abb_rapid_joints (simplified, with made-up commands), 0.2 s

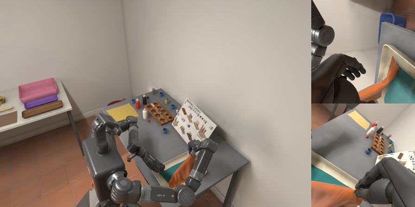R joints 75 28 -40 71 95 -96 -51, 543 -136 231, 0 11 -99, -1 99 11, 0, tips 15 39 126, 22 50 126, 4 50 126, -13 47 121, -28 49 110. L joints 72 25 -86 140 22 -70 0, 336 -65 153, 75 -13 -64, 17 99 0, 59, tips 15 -10 124, 21 -84 125, 4 -84 125, -12 -84 122, -27 -87 109. Torso joints 268. Base. Camera -76 -811 1281, 38 72 -58, 87 -49 -2
T_ROB_R: MoveAbsJ [75.2,28.0,-39.7,71.5,95.5,-96.5,-50.6], v10, fine, tool0;
T_ROB_R: g_MoveTo 0.0;
T_ROB_R: Set_thumb [14.6,39.5,125.9];
T_ROB_R: Set_index [22.0,50.2,125.6];
T_ROB_R: Set_middle [4.2,49.9,126.3];
T_ROB_R: Set_ring [-13.0,47.2,121.2];
T_ROB_R: Set_little [-27.9,49.2,109.6];
T_ROB_L: MoveAbsJ [72.2,25.3,-86.1,140.3,22.3,-69.7,-0.4], v10, fine, tool0;
T_ROB_L: g_MoveTo 59.3;
T_ROB_L: Set_thumb [14.6,-9.6,124.1];
T_ROB_L: Set_index [21.4,-83.6,125.4];
T_ROB_L: Set_middle [4.1,-84.2,124.9];
T_ROB_L: Set_ring [-12.1,-84.1,121.9];
T_ROB_L: Set_little [-27.1,-86.8,109.2];
Set_torso [268.1];
Set_base [0.0,0.0,0.0];

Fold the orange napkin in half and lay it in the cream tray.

T_ROB_R: MoveAbsJ [77.5,27.5,-38.7,71.7,96.7,-97.9,-48.2], v150, fine, tool0;
T_ROB_R: Set_thumb [16.5,58.8,119.1];
T_ROB_R: Set_index [20.0,39.5,121.5];
T_ROB_R: Set_middle [4.7,45.0,123.9];
T_ROB_R: Set_ring [-12.9,47.4,121.6];
T_ROB_R: Set_little [-27.8,49.7,109.6];
T_ROB_L: g_MoveTo 59.8;
T_ROB_L: Set_thumb [14.7,-9.3,124.1];
T_ROB_L: Set_index [21.3,-83.0,125.4];
T_ROB_L: Set_middle [4.1,-84.4,124.9];
T_ROB_L: Set_ring [-12.0,-84.3,121.9];
T_ROB_L: Set_little [-27.0,-86.8,109.2];
Set_base [0.0,0.1,0.0];
